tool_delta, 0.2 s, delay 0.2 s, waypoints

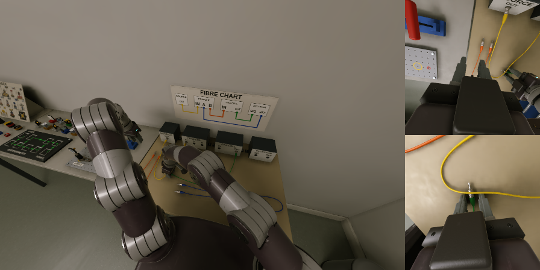R -187 713 399, -17 98 6, 34 0 94, 30. L -366 556 518, 4 98 20, 97 1 -24, 30. Base. Camera 1608, 0 71 71, 100 0 0

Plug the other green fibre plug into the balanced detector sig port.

R504499508501502498501 L500499500499500499500 B500500500
